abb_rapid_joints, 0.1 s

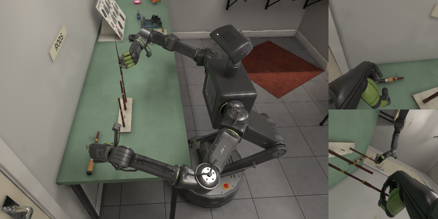R joints 84 49 -51 107 90 -47 -76, 551 -100 1077, 93 27 -26, -28 96 -1, 0, tips 18 37 106, 19 52 108, 6 44 63, -10 42 57, -22 42 51. L joints 88 56 -71 74 109 -56 28, 614 264 934, 0 -70 -72, -100 0 0, 19, tips 17 -23 107, 17 -70 107, 6 -43 74, -10 -40 66, -21 -39 60. Torso joints 231. Base. Camera 408 835 1741, -6 -68 -73, -100 8 1
T_ROB_R: MoveAbsJ [83.7,48.9,-50.7,107.1,90.4,-46.7,-76.1], vmax, fine, tool0;
T_ROB_R: g_MoveTo 0.0;
T_ROB_R: Set_thumb [17.7,37.1,106.0];
T_ROB_R: Set_index [19.4,51.7,107.8];
T_ROB_R: Set_middle [6.3,44.4,63.1];
T_ROB_R: Set_ring [-10.3,42.0,56.8];
T_ROB_R: Set_little [-21.8,41.6,51.4];
T_ROB_L: MoveAbsJ [87.6,56.4,-71.4,74.3,109.4,-55.9,28.1], vmax, fine, tool0;
T_ROB_L: g_MoveTo 18.7;
T_ROB_L: Set_thumb [16.7,-23.2,106.6];
T_ROB_L: Set_index [16.8,-70.4,107.4];
T_ROB_L: Set_middle [6.3,-43.3,74.5];
T_ROB_L: Set_ring [-10.0,-40.2,66.0];
T_ROB_L: Set_little [-21.5,-38.9,59.7];
Set_torso [231.5];
Set_base [0.0,0.0,0.0];

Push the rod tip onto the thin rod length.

T_ROB_R: MoveAbsJ [82.2,49.1,-50.1,106.7,92.8,-46.4,-79.4], vmax, fine, tool0;
T_ROB_R: g_MoveTo 0.6;
T_ROB_R: Set_thumb [20.7,62.1,88.0];
T_ROB_R: Set_index [24.4,29.7,88.8];
T_ROB_R: Set_middle [6.3,44.7,62.9];
T_ROB_R: Set_ring [-10.7,42.3,56.7];
T_ROB_R: Set_little [-21.3,41.1,51.3];
T_ROB_L: MoveAbsJ [87.5,56.3,-71.4,74.3,109.4,-55.9,28.1], vmax, fine, tool0;
T_ROB_L: Set_thumb [16.6,-23.6,106.2];
T_ROB_L: Set_index [16.7,-70.6,107.5];
T_ROB_L: Set_middle [6.3,-43.3,74.1];
T_ROB_L: Set_ring [-10.0,-39.9,66.0];
T_ROB_L: Set_little [-21.1,-38.9,60.0];
Set_base [0.1,0.0,0.0];
